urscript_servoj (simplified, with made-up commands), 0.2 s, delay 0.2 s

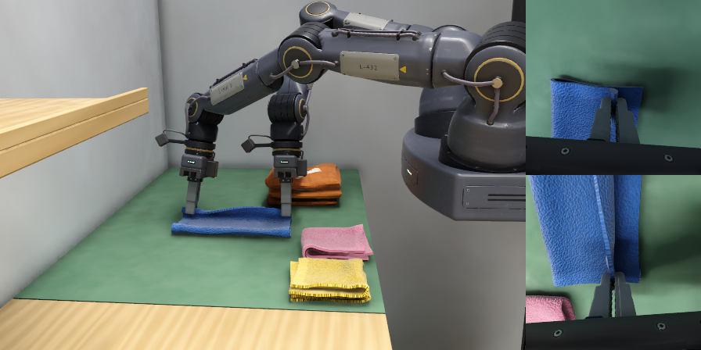R joints 21 69 37 107 100 -41 -109, 424 -49 812, 0 25 -97, 0 -97 -25, 3. L joints -24 95 1 29 -37 67 39, 638 -54 812, 14 20 -97, -1 -98 -21, 5. Torso joints 585. Base. Camera 335 1107 1192, 11 -96 -25, -99 -11 -2
right: servoj([0.3605, 1.2049, 0.6449, 1.8593, 1.7398, -0.7103, -1.8974])
right: rq_move(247)
left: servoj([-0.4201, 1.6576, 0.0158, 0.5001, -0.6397, 1.1685, 0.6824])
left: rq_move(242)
set_torso([0.585])
set_base([0.000, 0.000, 0.0000])

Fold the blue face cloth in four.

right: servoj([0.3628, 1.2051, 0.6436, 1.8572, 1.7437, -0.7152, -1.9042])
right: rq_move(212)
left: servoj([-0.4243, 1.6681, 0.0169, 0.4832, -0.6380, 1.1778, 0.6813])
left: rq_move(233)
set_base([0.000, 0.000, 0.0004])
